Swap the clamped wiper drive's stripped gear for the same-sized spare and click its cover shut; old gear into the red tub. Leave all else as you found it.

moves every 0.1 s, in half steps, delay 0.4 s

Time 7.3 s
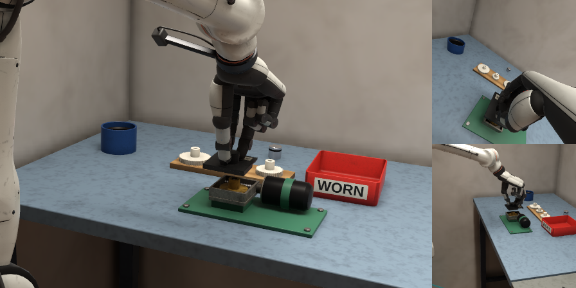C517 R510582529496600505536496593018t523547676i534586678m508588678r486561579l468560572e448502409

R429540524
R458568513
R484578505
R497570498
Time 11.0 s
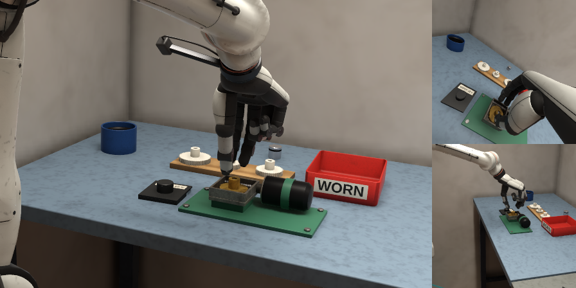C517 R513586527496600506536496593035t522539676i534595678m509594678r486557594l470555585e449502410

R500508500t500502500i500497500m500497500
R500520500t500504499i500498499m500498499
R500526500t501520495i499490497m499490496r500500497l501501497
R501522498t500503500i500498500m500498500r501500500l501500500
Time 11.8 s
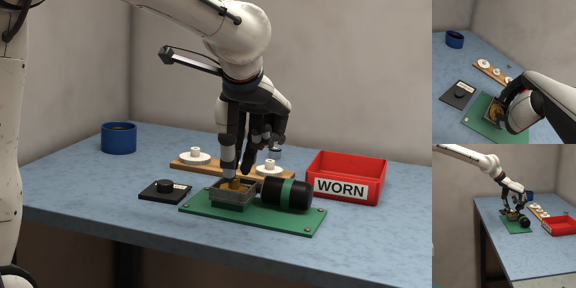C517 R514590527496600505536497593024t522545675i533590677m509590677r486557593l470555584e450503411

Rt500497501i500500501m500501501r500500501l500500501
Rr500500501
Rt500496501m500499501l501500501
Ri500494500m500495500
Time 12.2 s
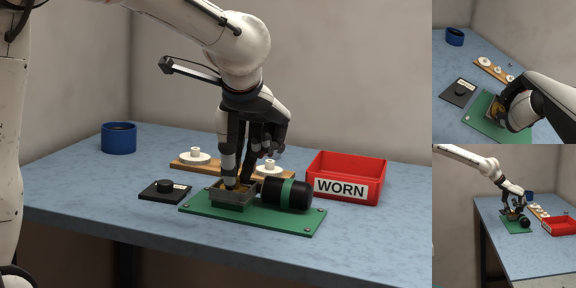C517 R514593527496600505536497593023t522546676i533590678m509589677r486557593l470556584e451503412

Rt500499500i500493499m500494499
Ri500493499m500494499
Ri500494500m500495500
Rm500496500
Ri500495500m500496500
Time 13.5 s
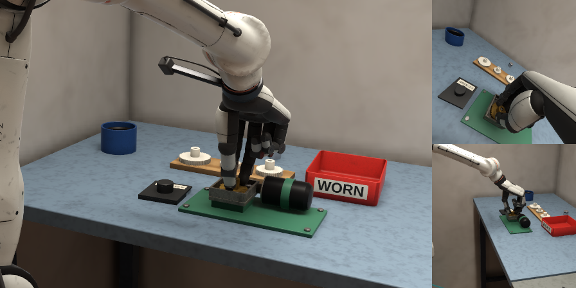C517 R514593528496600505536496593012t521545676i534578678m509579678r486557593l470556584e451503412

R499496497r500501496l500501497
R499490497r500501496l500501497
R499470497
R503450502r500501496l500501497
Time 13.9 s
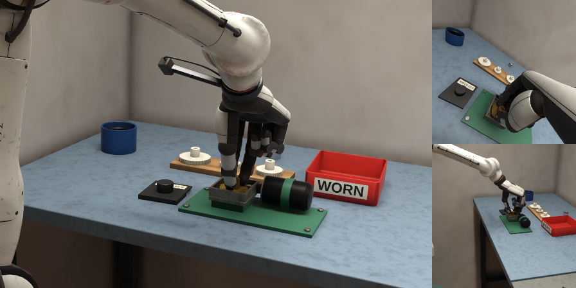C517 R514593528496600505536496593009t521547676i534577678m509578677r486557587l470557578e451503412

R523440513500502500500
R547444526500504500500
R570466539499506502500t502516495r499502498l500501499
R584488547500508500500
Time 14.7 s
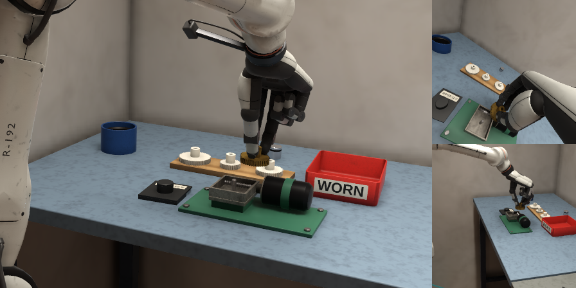C517 R526580534496600505539497592009t521547676i534577678m509578677r486559580l469559573e455504416

R591500551502510497500
R587500549502508497500
R580502545503506499500
R572502543
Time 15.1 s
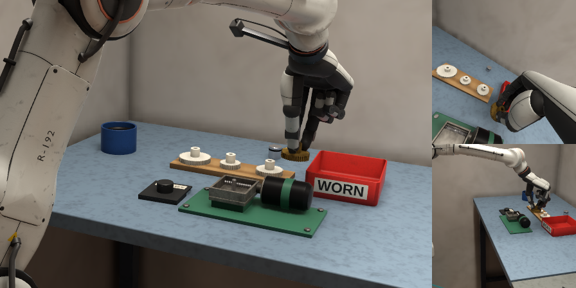C517 R545580545496600505545498589009t521547676i534577678m509578677r486560580l469560573e468511431

R562510537
R549524527502502497500
R531526515
R512512507
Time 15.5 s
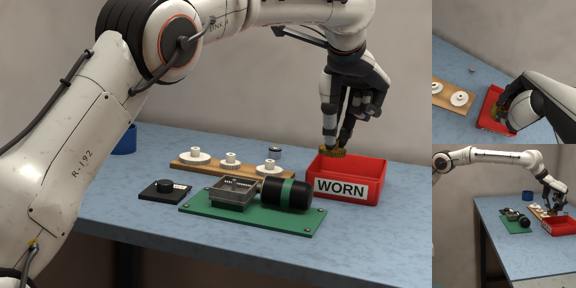C517 R563581556496600504550498587009t521547676i534577678m509578677r486560580l469560573e483525444

hold
hold
hold
hold
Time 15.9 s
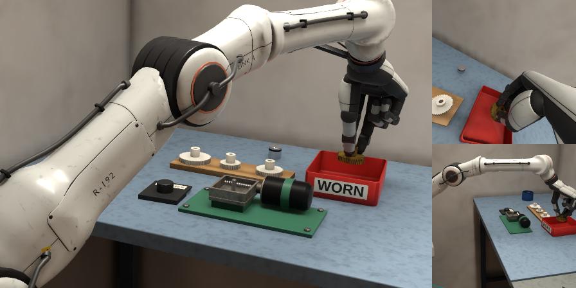C517 R573586561496600505550498586009t521547676i534577678m509578677r486560580l469560573e492539453

hold
R496496500
hold
hold
hold
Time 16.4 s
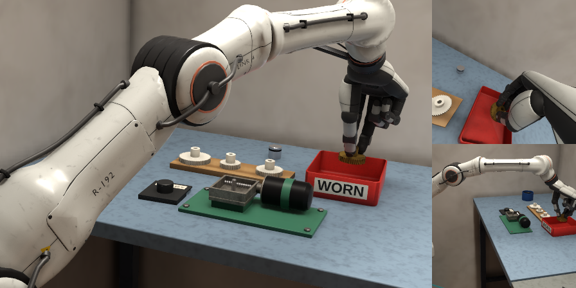C517 R573585562497600505550497586009t521547676i534577678m509578677r486560580l469560573e492539453

R498520499
R497544498t503516495r500501499
R497558498
R499554497
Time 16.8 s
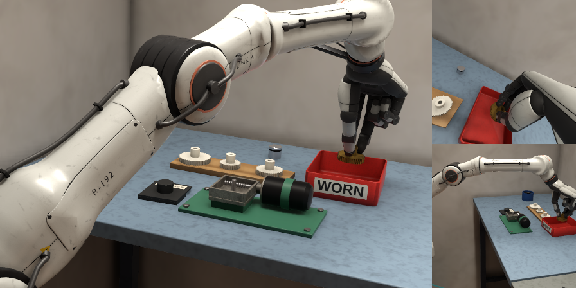C517 R572585562497600505550497586009t521547676i534577678m509578677r486560580l469560573e492538453

R499542497
R498524499
R498508499
hold
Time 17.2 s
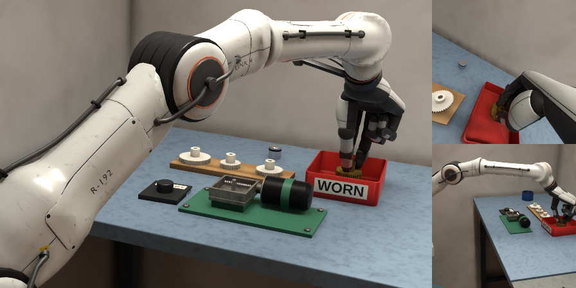C517 R572595562497600505550497586009t521547676i534577678m509578677r486561579l469560572e491537452

hold
Rt501508498i498495499m500496499
Rt500500501i500499500m500499500
Rt500499500i500501500m500501500
Rt500499499i500501499m500502499
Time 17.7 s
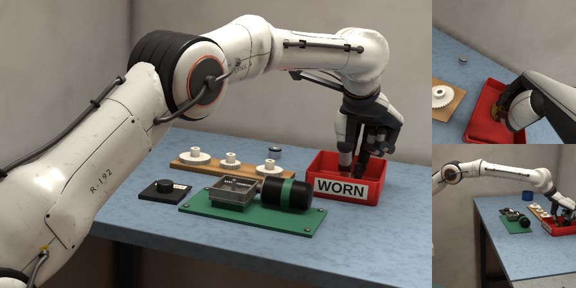C517 R572600562497600506550497586009t522547676i534577678m509578677r486561579l469559572e491537452

Rt500499499i500503500m500503500
Rt500498500i500503500m500503500
Rt500491500i501514500m500513500r500500504l501497503
Rt500489500i500513500m500512500r500498505l500498504
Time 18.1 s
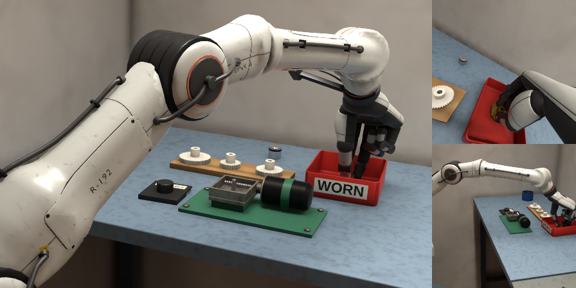C517 R572600562497600506550497586012t521545677i534578678m509578678r486561579l469559572e491537452

Rt500489500i499510500r500497510l501497508
Rt500499501l500500505
R497486498t500504500r500500505l501500503
R498470499t500507500r500500503l501500502
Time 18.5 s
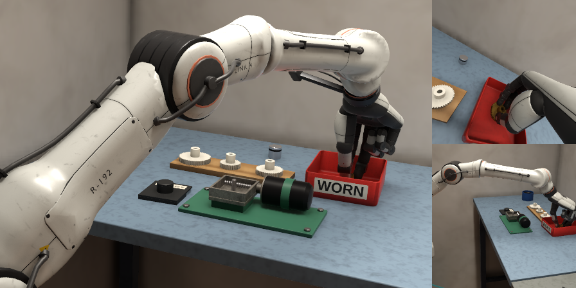C517 R572600562497600505550497586020t521542676i535583678m509584677r486560580l469559573e491537452

R493448501500498500500r500500503l501500502
R481432501500496500500r500500503l500500502
R455436507500494500500r500499502l500500502
R425462515500492500500
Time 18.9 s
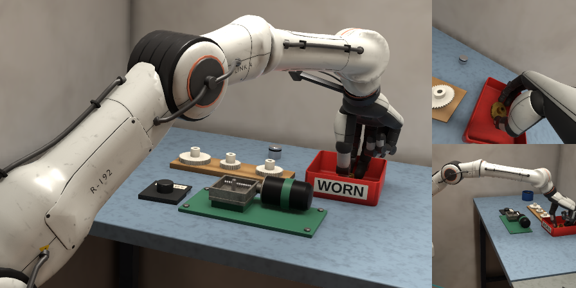C517 R572600562497600505551497586036t521535677i534593678m509593677r486558590l469557580e491537452

R402486523500488500500
R395494523500486500500l501499501
R396498522500486500500
R401502520500488500500
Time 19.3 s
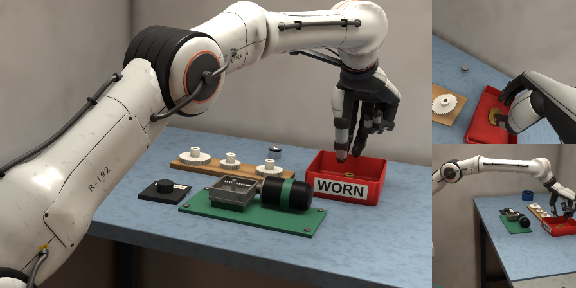C517 R568587563497600506548496587032t521540676i534593678m509593677r486558593l469556583e489535451

R417510517500492500500
R443522512499496502500
R468526505
hold
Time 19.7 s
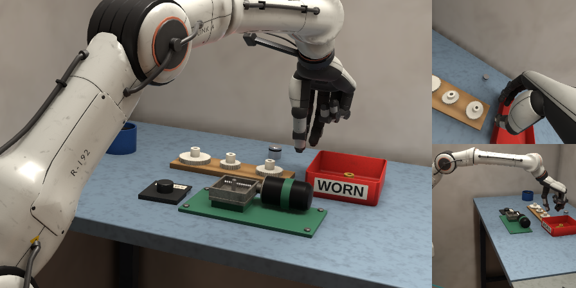C517 R546586568497600506540496592032t521540676i534593678m509593677r486557594l470556584e478525449

hold
R501496498
hold
hold
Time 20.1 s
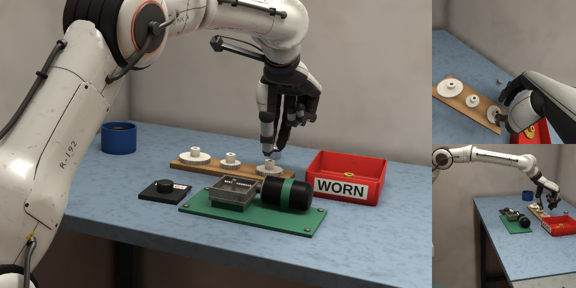C517 R533590571497600505536497593032t521540676i534593678m509593677r486557594l470555584e473522448

hold
R501498498
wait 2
R499498497
hold
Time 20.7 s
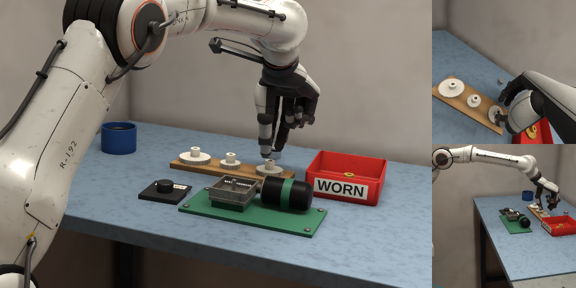C517 R533590571496600505536497593032t521540676i534593678m509593677r486557594l470555584e473522448

hold
R499506497
R502514497
R502522497
R499526497
R499526497
R498520499
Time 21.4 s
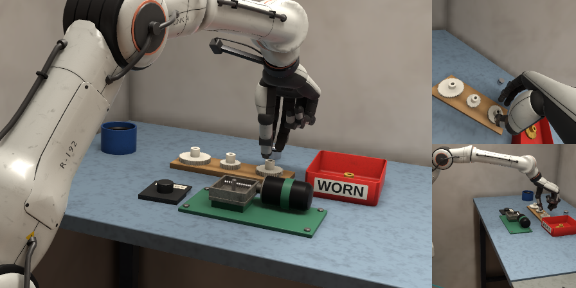C517 R533591571496600505536497593032t521540676i534593678m509593677r486557594l470555584e473522448

hold
hold
R499496497
hold
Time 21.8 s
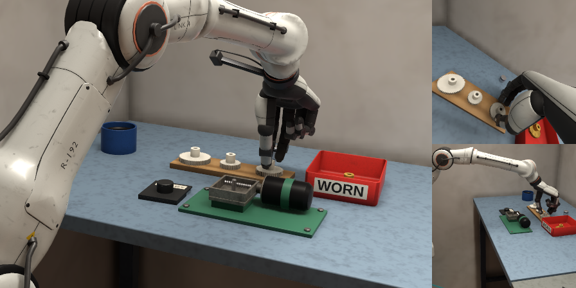C517 R533597571496600505536497593032t521540676i534593678m509593677r486557594l470555584e473522448

Rt500501500i500498500m500498500
Rt500504500i500496500m500496500
Ri500496500
Rt500504500i500496500m500496500
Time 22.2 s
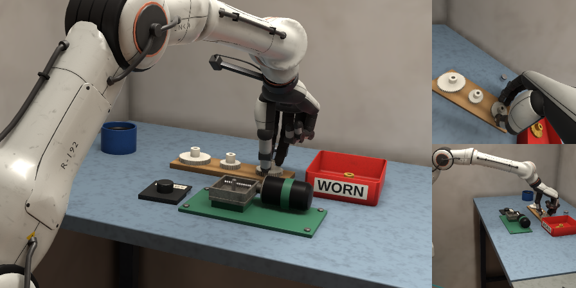C517 R533598571496600505536497593032t521540676i534593678m509593677r486557594l470555584e473522448

Rt500503500i500496500m500496500
Rt500503500i500496500m500496500
Rt500503500i500495500m500496500
Rt500503500i500495500m500496500
Rt500503500i500495500m500496500
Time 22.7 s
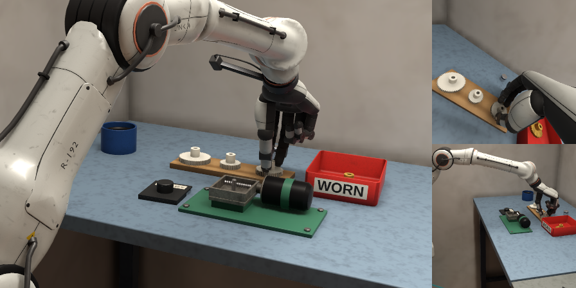C517 R533598571496600505536497593024t521544676i534589678m509589678r486557594l470555584e473522448

Rt500503500i500495500m500496500
Rt499500500i500499500m499500500
Rt500507498i499498499m500498499r500501498l500500499
Rt501515495i499495497m500495497r500500496l500500496
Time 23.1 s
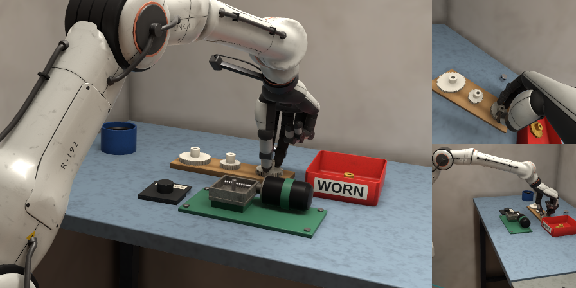C517 R533598571496600505536497593015t522547676i534583678m509584678r486557594l470555584e473522448

Rt502518494i498492497m500492496r500500496l501501496
Rr500500496l501501496
Ri498491497m499491496r500500496l501501496
Rr500500496
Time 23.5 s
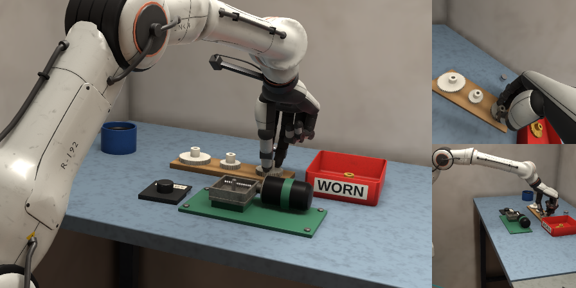C517 R533598571496600505536497593013t521548677i534581678m509582678r486557593l470555584e473522448

R501494498r500501496l500501497
R501488498m500492497r500501496l500501497
R500466500
R498444495t502516495r499501497l500501497
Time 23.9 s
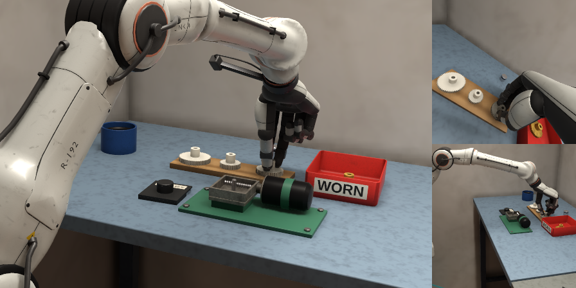C517 R533598571496600505536497593009t521550676i533580678m509582677r486557588l470557579e473522448

R486428472
R474428444
R465450420r500502498l500501499
R457478405500498500500
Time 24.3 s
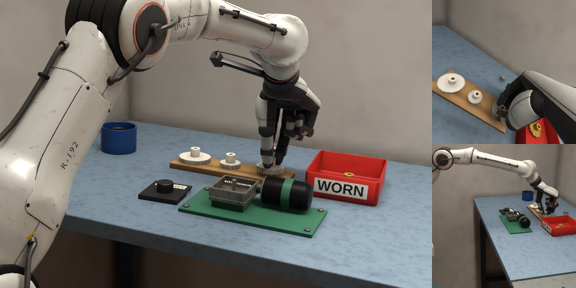C517 R534595571496600505536497593009t521550676i534580678m509581677r486558583l470558575e473522448

R453494396
R451496392r499502499
R451500395
R455504401
